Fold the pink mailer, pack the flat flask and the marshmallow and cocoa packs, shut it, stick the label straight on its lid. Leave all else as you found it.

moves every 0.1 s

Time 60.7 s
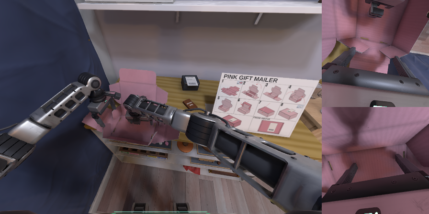C548 R472635342502598520600500490110e531569293 L432616338499600497482497402110e399572277 E500548

L504514499500500500500
L507514500
L510514501501500499500
L511514501
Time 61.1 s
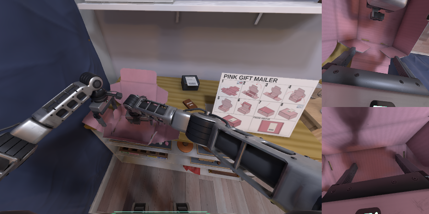C548 R472635342502598520600500490110e531569293 L433616339499600498482498402110e400572278 E500548

L510514501500500499500
L506515500
hold
hold
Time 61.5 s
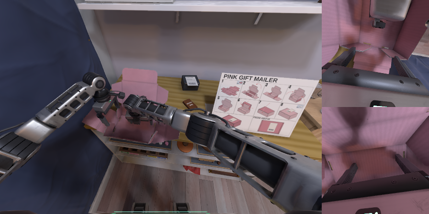C548 R472635342502598520600500490110e531569293 L437615340500600500482500402110e401573279 E500548

L499514497
R503510498
R502492494e512499505
R501470488e519495510
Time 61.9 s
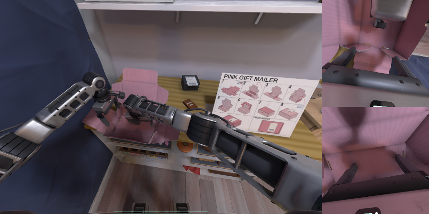C548 R473634340502598519599499490110e533569293 L437615340500600501482501402110e402573278 E500548

R502449486500501503500e525493513
R508444484500503505460e531495511 L498514496498500501500
R521448484500505510460e545501508
R532454483500507514460
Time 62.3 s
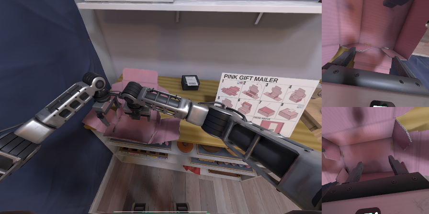C548 R477612333495598520599508487070e547568298 L437615340500600501482501402110e402573278 E500548

R545464481500508517460
R556473479500508519460
R564484479500509519460
R566494480501509519500e587511451
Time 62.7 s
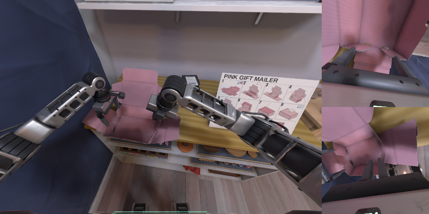C548 R499600324472593523591534476000e578575289 L437615340500600501482501402110e401573278 E500548

R564505483501509519500
R561514485501509520500
R554523489500509520500
R547529492500508519500
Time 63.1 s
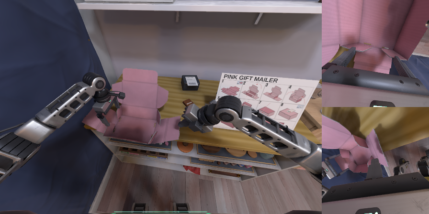C548 R525605317449581530573559466000e610573260 L437616340500600501482501402110e401573278 E500548

R530539497501506513500
R511548501
R487542504
R467526506500500500500
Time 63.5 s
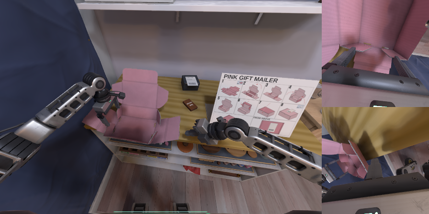C548 R531622316442574533564567463000e614574248 L437616340500600501482501402110e401573278 E500548

R459494509502500503500
R460464510504500507520
R462456509506500510500
R462467507506500511540
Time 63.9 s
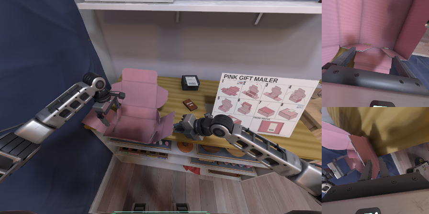C548 R514613320436567537558575467020e605582254 L437616340500600501482501402110e401573278 E500548

R462484506506500511540 L499515496
R462497506506500511500e477518502 L499516495498500500482
R472503504504500508500e483513500 L500517495
R487503502e492506499 L499518495498500501473
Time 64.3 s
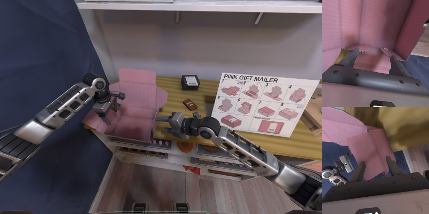C548 R500609322427553542546585473060e597589255 L438616339501600501482501402091e401573278 E500548

Re498501499 L500518496498500501500
L500517497498500500485
L500518497
L501517497498500500489
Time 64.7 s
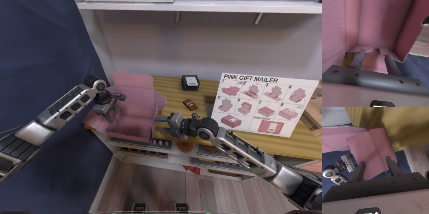C548 R499609322426553543546585474060e596589255 L438618339500600501481501402057e402574277 E500548

L501518497
L501517497498500501491
hold
hold
